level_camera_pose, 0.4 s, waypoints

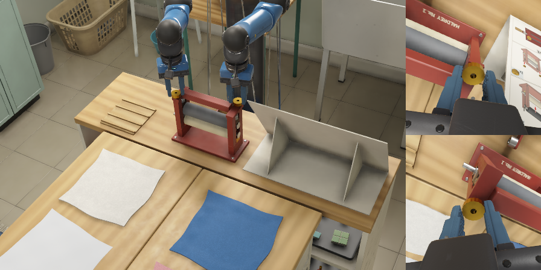R -166 1130 1411, -1 100 0, 99 1 13, 31. L 32 1129 1355, 0 100 0, 96 0 -27, 31. Base. Camera 1342, -5 69 73, 100 7 0
R458782603499600500599501513031 L508782589500600500596500473031 B500500500

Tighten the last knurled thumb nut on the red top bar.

R459783603499600500599501514039 L508782589500600500596500473039
